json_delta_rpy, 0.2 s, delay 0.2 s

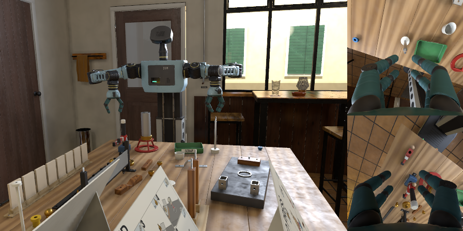R 400 -239 235, 0 0 -100, -56 83 0, 55, tips 19 -36 131, 19 36 131, -19 36 131, -19 -35 131. L 397 402 259, 0 0 -100, 39 -92 0, 26, tips 19 21 131, 19 -21 131, -19 -21 131, -19 21 131. Base. Camera 1966 551 514, -95 -24 -18, -24 97 -1

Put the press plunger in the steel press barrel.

{"left": {"position": {"x": 0.3, "y": 0.8, "z": -10.7}}}
